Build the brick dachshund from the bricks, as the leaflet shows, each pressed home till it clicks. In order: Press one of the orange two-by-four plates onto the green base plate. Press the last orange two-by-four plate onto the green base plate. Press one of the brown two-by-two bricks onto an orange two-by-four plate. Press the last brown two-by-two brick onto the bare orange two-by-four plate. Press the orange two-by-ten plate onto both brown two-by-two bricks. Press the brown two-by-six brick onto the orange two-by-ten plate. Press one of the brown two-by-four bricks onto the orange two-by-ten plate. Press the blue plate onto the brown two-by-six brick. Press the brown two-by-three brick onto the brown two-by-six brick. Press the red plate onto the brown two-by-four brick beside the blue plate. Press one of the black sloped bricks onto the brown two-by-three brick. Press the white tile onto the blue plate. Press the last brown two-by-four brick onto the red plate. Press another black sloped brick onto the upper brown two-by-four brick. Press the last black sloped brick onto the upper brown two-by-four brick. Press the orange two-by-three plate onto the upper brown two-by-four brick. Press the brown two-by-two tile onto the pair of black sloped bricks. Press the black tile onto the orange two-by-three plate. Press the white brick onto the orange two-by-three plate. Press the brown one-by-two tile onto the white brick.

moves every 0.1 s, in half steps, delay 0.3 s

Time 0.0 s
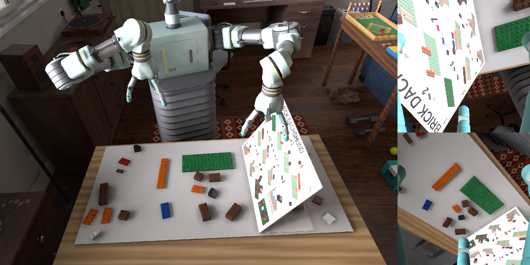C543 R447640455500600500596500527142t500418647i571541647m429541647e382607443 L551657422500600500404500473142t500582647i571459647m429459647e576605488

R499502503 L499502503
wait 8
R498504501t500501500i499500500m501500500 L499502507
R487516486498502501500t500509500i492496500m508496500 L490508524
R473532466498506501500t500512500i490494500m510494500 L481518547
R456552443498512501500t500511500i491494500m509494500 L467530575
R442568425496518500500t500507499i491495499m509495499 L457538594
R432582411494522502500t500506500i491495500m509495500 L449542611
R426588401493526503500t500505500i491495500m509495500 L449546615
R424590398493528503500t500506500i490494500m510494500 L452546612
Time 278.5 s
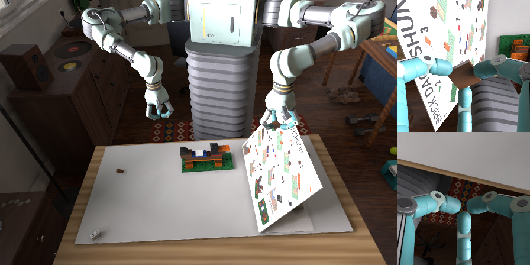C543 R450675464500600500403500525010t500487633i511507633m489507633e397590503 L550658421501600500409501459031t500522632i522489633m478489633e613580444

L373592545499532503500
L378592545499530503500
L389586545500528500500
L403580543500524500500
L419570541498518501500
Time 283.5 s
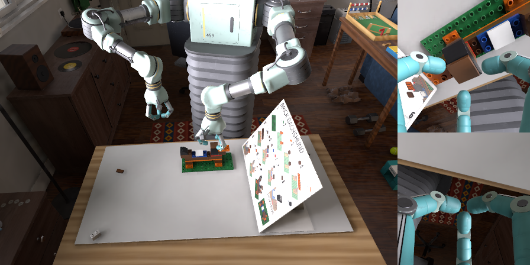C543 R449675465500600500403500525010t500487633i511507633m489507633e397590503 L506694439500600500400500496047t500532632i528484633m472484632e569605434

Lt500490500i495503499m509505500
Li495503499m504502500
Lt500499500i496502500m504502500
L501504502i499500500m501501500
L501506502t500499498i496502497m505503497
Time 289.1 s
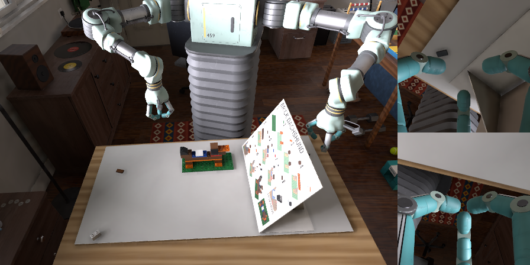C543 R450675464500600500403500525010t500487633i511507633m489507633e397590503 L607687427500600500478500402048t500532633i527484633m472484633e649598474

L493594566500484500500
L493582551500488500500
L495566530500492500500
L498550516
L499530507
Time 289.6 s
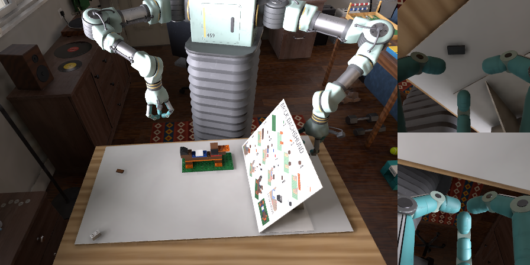C543 R450675464500600500403500525010t500487633i511507633m489507633e397590503 L606709443500600500493500400048t500532633i527484633m472484633e649606474

hold
hold
hold
hold
hold
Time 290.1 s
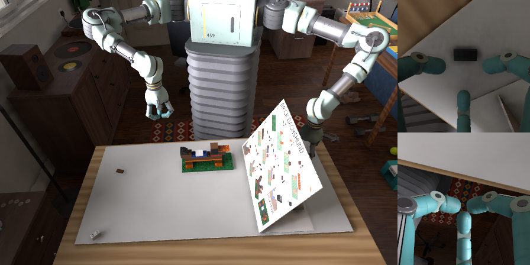C543 R450675464500600500403500525010t500487633i511507633m489507633e397590503 L606716444500600500495500400048t500532633i527484633m472484633e647609473

L496500502
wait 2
L496516502498500501500
L496530502
L496540502
L498538501
L499528503
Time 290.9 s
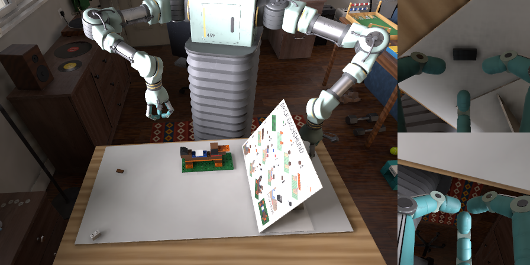C543 R450675464500600500403500525010t500487633i511507633m489507633e397590503 L606718444500600500495500400048t500532633i527484633m472484633e647610472

L499520503
hold
hold
hold
hold
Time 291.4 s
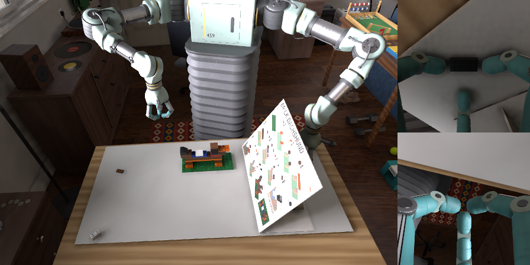C543 R450675464500600500403500525010t500487633i511507633m489507633e397590503 L605723444500600500495500400048t500532633i528484632m473484632e645613470

Lt500496500i497502500m503502500
Lt500488500i490506500m510506500
hold
Lt500495500i496502500m504502500
Lt500500499i499501499
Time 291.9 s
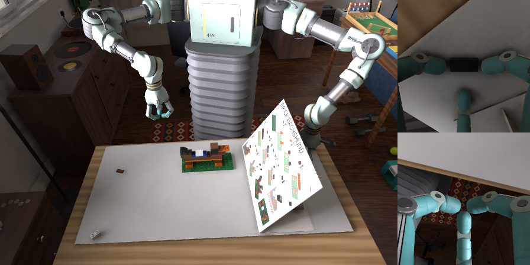C543 R450675464500600500403500525010t500487633i511507633m489507633e397590503 L605723444500600500495500400035t500525633i523487632m478488632e645613470

Lt500498498i496503498m502501499
Lt500496497i494505496m505503497
hold
L499504503t500494498i493506497m504502498
Lt500495498i494506497
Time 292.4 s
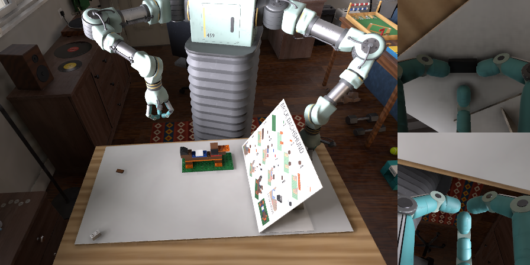C543 R450675464500600500403500525010t500487633i511507633m489507633e397590503 L605723444500600500495500400031t500525633i522486632m482490631e645613470

hold
hold
L499496503
L499486503
L500468500i495508497
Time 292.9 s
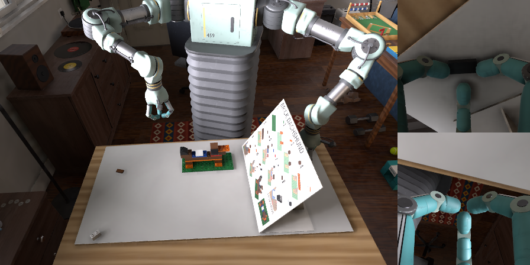C543 R450675464500600500403500525010t500487633i511507633m489507633e397590503 L605723444500600500495500400028t500525632i521485632m486492629e645613470

L501448493
L502426475
L504408453
L503390431500502500500e507452501
L502378419500506500500
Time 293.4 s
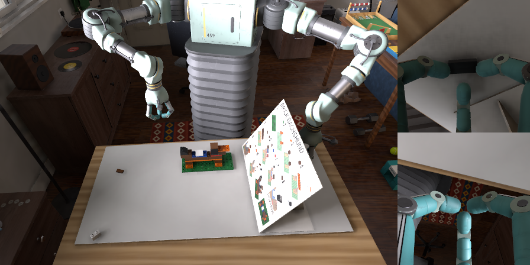C543 R450675464500600500403500525010t500487633i511507633m489507633e397590503 L606714442500600500495500400028t500525633i521485633m486492629e647609472

L497368416500510500500
L492362421500512500500
L486358430500516500500i496509496
L480356437500522500500
L468354450502530499500
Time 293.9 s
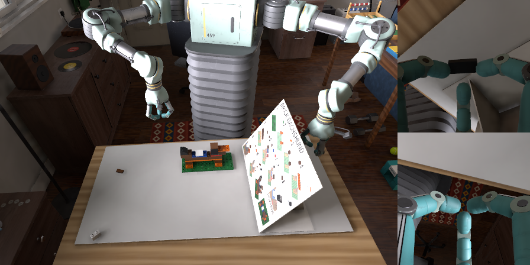C543 R450675464500600500403500525010t500487633i511507633m489507633e397590503 L605688425500600500489500401028t500525633i521486633m486492629e648600473

L456354462502536499500e473442468
L436358482500544500500e467436464
L418368500500552500500
L395392523500562500500
L377422543499568498500
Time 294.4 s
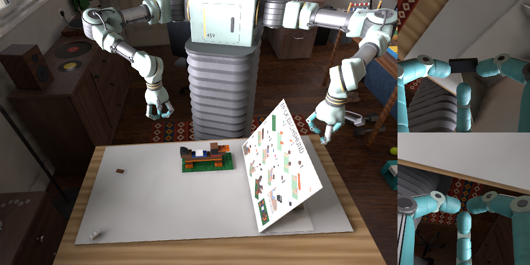C543 R450675464500600500403500525010t500487633i511507633m489507633e397590503 L599660416499600500470500405028t500525633i521487633m486492629e645590468

L367464556499576498500
L363498562500582500500
L371528559500586500500
L380548555503586501500
L390562549501586502500
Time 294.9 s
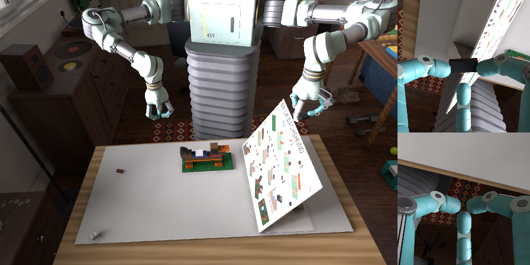C543 R450675465500600500403500525010t500487633i511507633m489507633e397590503 L574645424500600499428500431028t500525633i521487633m486492629e635580460

L398570541501586502500e415510438
L406576535501586502500
L413580530500586500500
L418584528500586500500
L421588523500586500500
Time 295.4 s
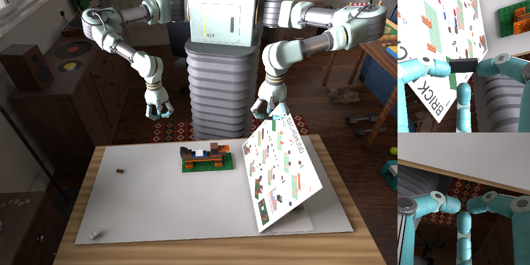C543 R450675464500600500403500525010t500487633i511507633m489507633e397590503 L550659434500600500400500493028t500525633i521487633m486492629e618582447

L424592519501586502500
L426596514501586502500
L429598511499584503500t500494497i496508497
L434596508499580503500
L443588504498568501500
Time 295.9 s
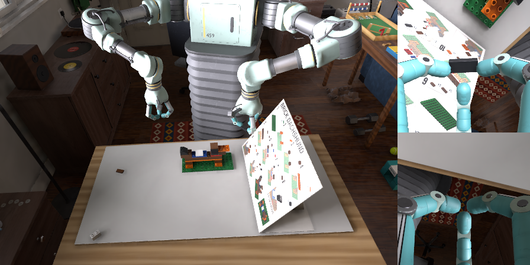C543 R450675464500600500403500525010t500487633i511507633m489507633e397590503 L535675438501600501412500547028t500525633i521487633m486492629e599590438

L453578502498556501500
L470562500498538501500
L483548501501522502500
L494530500501510502500
hold
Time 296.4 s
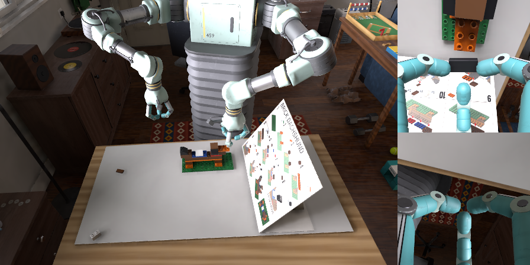C543 R449675464500600500403500525010t500487633i511507633m489507633e397590503 L523693439501600500443500582028t500525633i522487633m486492629e583600434

hold
hold
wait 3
L505502502
hold
hold
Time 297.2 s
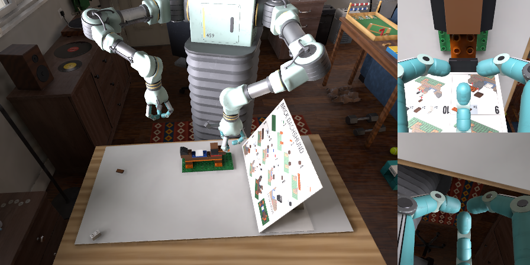C543 R450675465500600500403500525010t500487633i511507633m489507633e397590503 L522697439500600501447499585028t500525633i522487633m486492629e582602434

hold
hold
L503504503500500494500
L503508503500500489500
L503512503
L503512501
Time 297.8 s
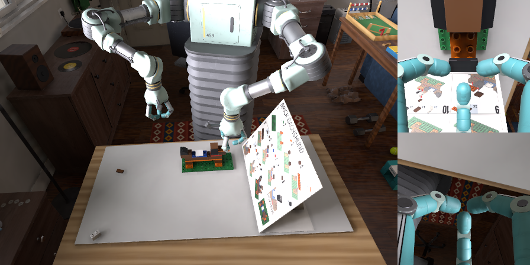C543 R450675465500600500403500525010t500487633i511507633m489507633e397590503 L523697439500600501447500585028t500525633i522487633m486492629e582602434

L503512503
L503510503
L503508503
L503506503
L501504502
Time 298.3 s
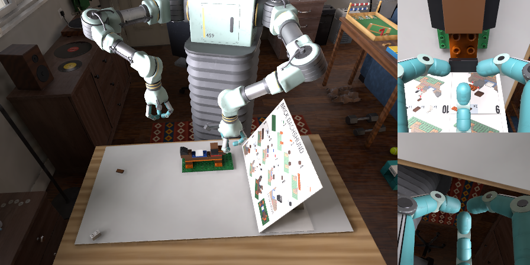C543 R449675464500600500403500525010t500487633i511507633m489507633e397590503 L523699439505600501447502585028t500525633i522487633m486492629e580603434

L498504501
L498504501
L501504502
hold
hold
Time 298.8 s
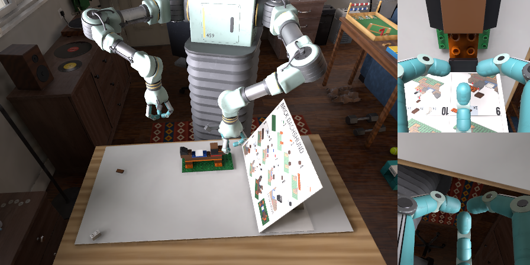C543 R450675465500600500403500525010t500487633i511507633m489507633e397590503 L523700439505600501447502585028t500525633i522487633m486492629e579603434

Lt500497499i497504498
L502502504t500499500i499500500
L502500504t500502500i501499500m499499500
Lt500503500i503499500m497498500
L501496502499500503500t500505500i504498500m496498500
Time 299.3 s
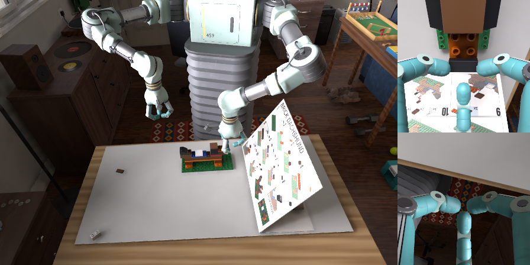C543 R449675465500600500403500525010t500487633i511507633m489507633e397590503 L523700439504600500447502585029t500525633i522487633m486492629e579604434

L501492502500500504500t500507500i507497502m490494501
L503488501499500507500t500504500i504498500m490494503
L503486501499500507500i501499499m492495503
Lm495498502
Lm497499501
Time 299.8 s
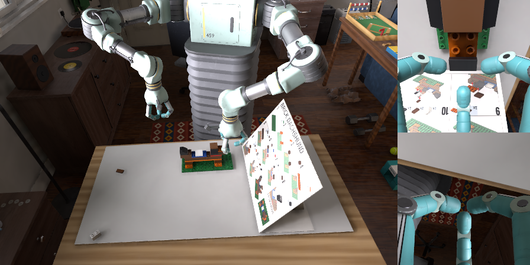C543 R450675465500600500403500525010t500487633i511507633m489507633e397590503 L523698439503600500447501585045t500532633i528484634m478487631e581603434

hold
hold
L492502501t500492500i493504500m507504500
L486502502t500488500i490506500m510506500
L484502503i489507500m511506500
Lt500488500i489507500m511506500
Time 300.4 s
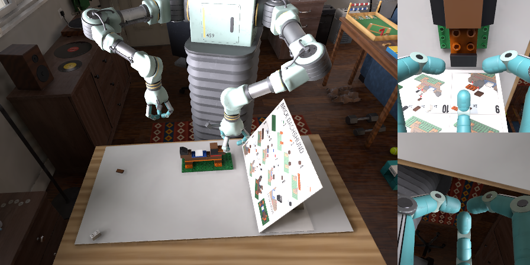C543 R450675464500600500403500525010t500487633i511507633m489507633e397590503 L523697439500600500447500585044t500531633i526484633m474485633e582602434

Lt500498498i497502498m503501498
Lt500494496i492505494m508505494
Lt500498500i497502500m503502500
L503502503i498501502
L503506503t500498502
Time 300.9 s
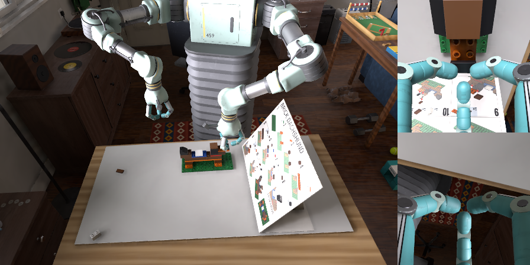C543 R449675464500600500403500525010t500487633i511507633m489507633e397590503 L521697439501600500447500585017t500518632i514492632m486492632e580603434

L501510502t500496497i494503496m506503496
L499518503t500499500i500500501m500500501
L496520502t500500501i501499501m499499501
L499516503
Li503499501
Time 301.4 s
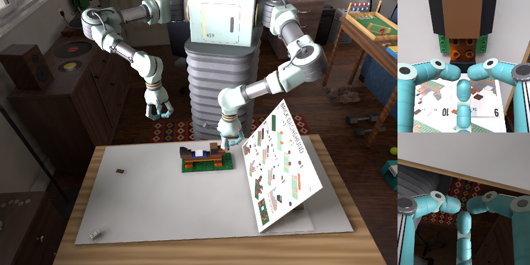C543 R450675465500600500403500525010t500487633i511507633m489507633e397590503 L521698439500600500447500585005t500512631i508495631m492495630e580603434

L501508502i503499502
Lt500502502i503499502
L503502501i504499502
L504494500i504499503
L504482500t500503503
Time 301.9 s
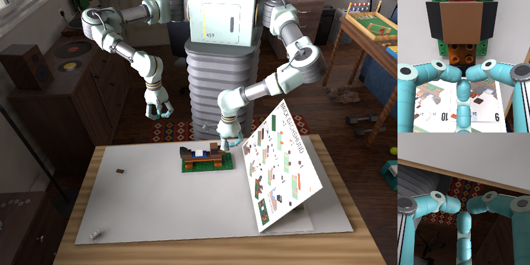C543 R450675465500600500403500525010t500487633i511507633m489507633e397590503 L520699439500600500447500585007t500512631i509494631m489493632e580605434

L505468502
L512456503t500501500i500499500
L519456505t500499499i499500499
L517468504i498501499
Li499501499
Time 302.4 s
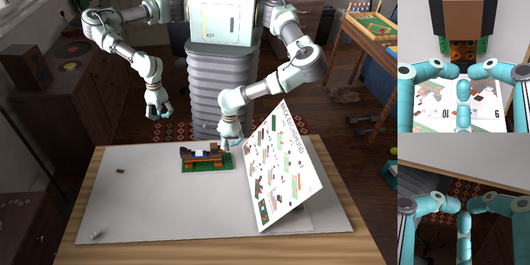C543 R450675464500600500403500525010t500487633i511507633m489507633e397590503 L521695439500600500447500585012t500514634i513493634m489493632e581601434

hold
hold
hold
hold
R474500500500524500500t500492500i507504500m493504500 L509478507t500508499i507496500m492496500
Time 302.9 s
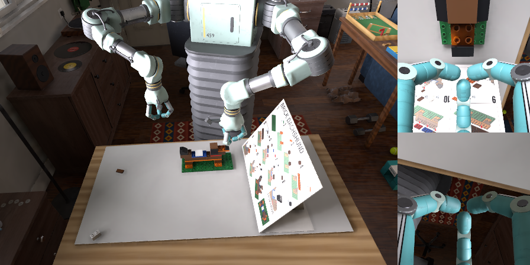C543 R450675464500600500403500525010t500487633i511507633m489507633e397590503 L523691439500600500447500585010t500513633i512494633m489493632e584598434

R447498498500548500500t500484500i515508500m485508500 L517452510t500516500i514491500m485492500
R422496496500574500500t500481503i521512507m479512507 L531422517t500519503i520488507m479488507
R418496496501584502500t500482510i520512513m480511513 L541404524t500520512i520489513m480489513
R419496498501590502500t500485512 L554388531t500525513i522488512m478487512
R424496495501590502500t500491508 L562378534501500502500i515491507e575404533
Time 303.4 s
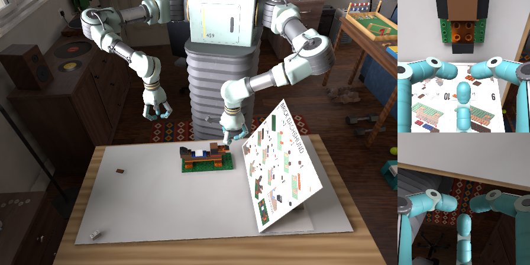C543 R443675464501600500411501545039t500472634i524514635m476514635e394591508 L525685440500600500447500585039t500528634i524486634m476486634e587593435

R429496496500590500500 L566376537e578408541
R432496494498590501500t500497501 L566380537
R434498498499592503500t500500499 L561390535
R436498497501592502500t500500499 L554402531
R438498496501592502500 L546420526
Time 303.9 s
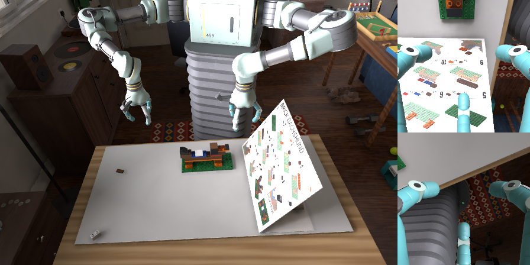C543 R428674463501600500450500587070t500458646i537522645m463521646e388593518 L536663446499600500447500585088t500552647i545474647m455474646e603576441

R438498496500590500500 L540436522
R440498497498590501500e493502518 L534456518
R440498497500590500500 L526472515
R442496496501590502500 L517488510
R442496496500592500500
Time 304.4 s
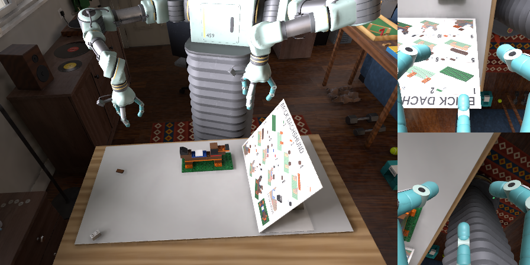C543 R415673462500600500514500599070t500457645i537522646m463521646e385596524 L546644451499600500447500585089t500553647i546473647m454474646e615566450

R443498498501592502500 L503502503
R443498498498592501500
R445498497501590502500
R443498498500590500500
R443498498500590500500
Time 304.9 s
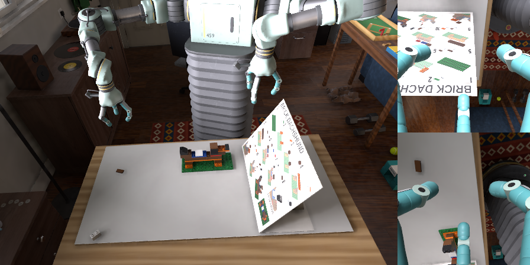C543 R402672462500600500572500569070t500457645i537522646m463521646e384597528 L549641452499600500447500585089t500553647i546473647m454474646e617566451

R443496498500592500500
R444498496501592502500
R442498496501590502500
R442498496499590503500
R440496497499590503500
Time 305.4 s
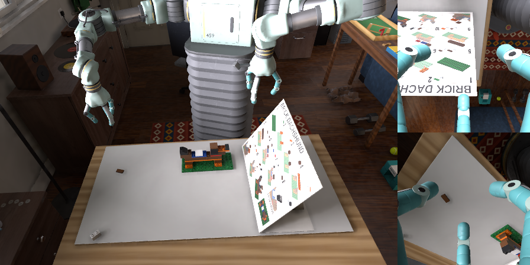C543 R388672461501600500600499504070t500457645i537522646m463521646e383599530 L549641453500600500447500585089t500553647i546473647m454474646e617566451

R438496496498592501500
R436496497500592500500e506498482
R436496497500592500500
R433496496501590502500
R429496496501590502500
